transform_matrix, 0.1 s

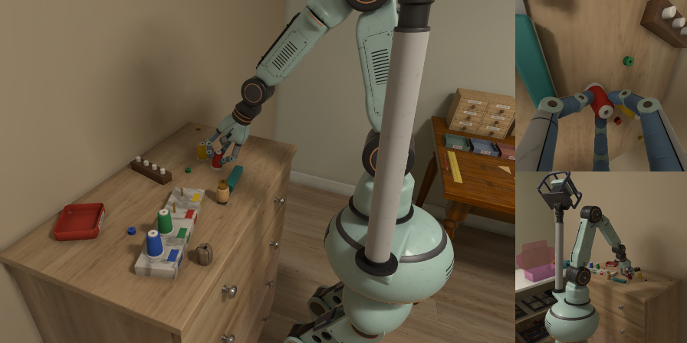R 434 102 51, 43 12 -89, 88 -27 39, 24, tips 0 -20 147, 17 10 147, -18 10 146. Base. Camera -140 821 563, 44 -73 -52, -84 -55 6
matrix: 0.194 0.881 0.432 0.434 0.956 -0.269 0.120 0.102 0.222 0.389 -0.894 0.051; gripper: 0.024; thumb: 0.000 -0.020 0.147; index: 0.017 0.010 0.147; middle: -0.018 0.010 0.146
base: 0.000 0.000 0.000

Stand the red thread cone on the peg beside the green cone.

matrix: 0.135 0.896 0.423 0.428 0.968 -0.211 0.138 0.119 0.213 0.391 -0.896 0.076; gripper: 0.009; thumb: 0.000 -0.011 0.144; index: 0.007 0.004 0.142; middle: -0.009 0.005 0.142
